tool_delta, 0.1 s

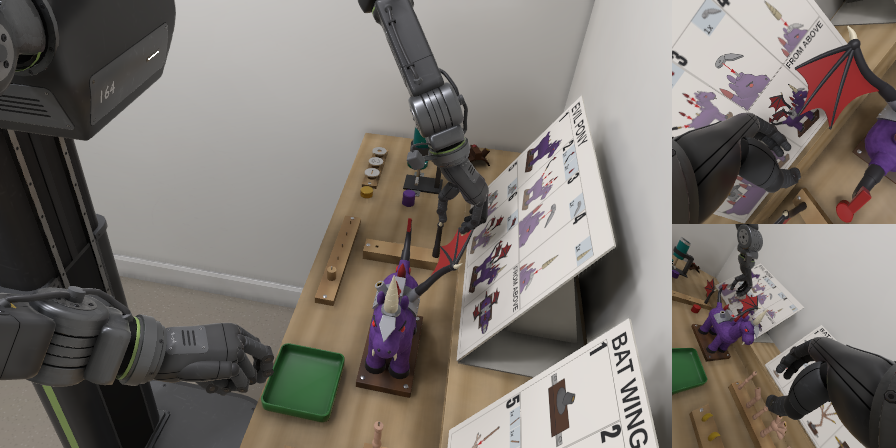R -97 534 403, 33 94 10, 90 -34 27, 30, tips 13 18 104, 20 60 105, 5 61 105, -8 34 55, -18 32 50. L 210 607 787, -18 98 11, -89 -21 40, 24, tips 13 -22 104, 18 -59 105, 3 -59 105, -11 -59 102, -23 -61 92. Base. Camera 796, 1 62 79, 100 -2 0

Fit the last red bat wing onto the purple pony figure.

R500500500500500500501t500500500i500501500m500500500r500500500l500500500 L444516536513494486495t500502500i500501500m500501500r500501500l500501500 B500500500
